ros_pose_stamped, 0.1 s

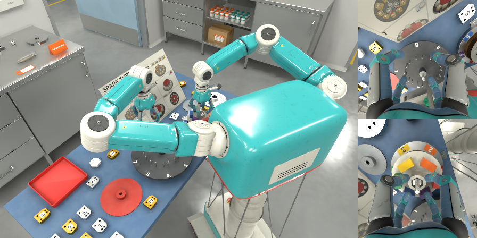R 339 110 111, -1 -1 -100, -72 69 0, 45, tips 0 -30 123, 29 0 123, 0 29 123, -29 0 123. L 339 372 167, 1 0 -100, 68 -73 1, 70, tips 0 42 123, 43 0 123, 0 -42 123, -42 0 123. Base. Camera -421 544 908, 66 -28 -70, -40 -91 -2
right_pose: {position: {x: 0.3388, y: 0.1101, z: 0.1112}, orientation: {x: 0.391, y: -0.921, z: 0.002, w: 0.004}}
right_gripper: {position: 0.0453}
right_thumb: {thumb_x: 0.0000, thumb_y: -0.0297, thumb_z: 0.1231}
right_index: {index_x: 0.0290, index_y: 0.0000, index_z: 0.1231}
right_middle: {middle_x: 0.0000, middle_y: 0.0290, middle_z: 0.1232}
right_ring: {ring_x: -0.0290, ring_y: 0.0000, ring_z: 0.1231}
left_pose: {position: {x: 0.3391, y: 0.3716, z: 0.1668}, orientation: {x: 0.930, y: 0.368, z: 0.002, w: 0.002}}
left_gripper: {position: 0.0703}
left_thumb: {thumb_x: 0.0000, thumb_y: 0.0419, thumb_z: 0.1234}
left_index: {index_x: 0.0425, index_y: 0.0000, index_z: 0.1228}
left_middle: {middle_x: 0.0000, middle_y: -0.0418, middle_z: 0.1230}
left_ring: {ring_x: -0.0425, ring_y: 0.0000, ring_z: 0.1231}
base: {forward: 0.0000, left: 0.0000, turn_left: 0.000}

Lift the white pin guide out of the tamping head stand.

right_pose: {position: {x: 0.3388, y: 0.1095, z: 0.0980}, orientation: {x: 0.391, y: -0.921, z: 0.002, w: 0.004}}
right_gripper: {position: 0.0456}
right_thumb: {thumb_x: 0.0000, thumb_y: -0.0291, thumb_z: 0.1235}
right_index: {index_x: 0.0293, index_y: 0.0000, index_z: 0.1232}
right_middle: {middle_x: 0.0000, middle_y: 0.0293, middle_z: 0.1232}
right_ring: {ring_x: -0.0293, ring_y: 0.0000, ring_z: 0.1232}
left_pose: {position: {x: 0.3389, y: 0.3716, z: 0.1668}, orientation: {x: 0.930, y: 0.368, z: 0.002, w: 0.002}}
left_gripper: {position: 0.0709}
left_thumb: {thumb_x: 0.0000, thumb_y: 0.0420, thumb_z: 0.1228}
left_index: {index_x: 0.0428, index_y: 0.0000, index_z: 0.1230}
left_middle: {middle_x: 0.0000, middle_y: -0.0423, middle_z: 0.1231}
left_ring: {ring_x: -0.0422, ring_y: 0.0000, ring_z: 0.1231}
base: {forward: 0.0003, left: 0.0000, turn_left: 0.000}
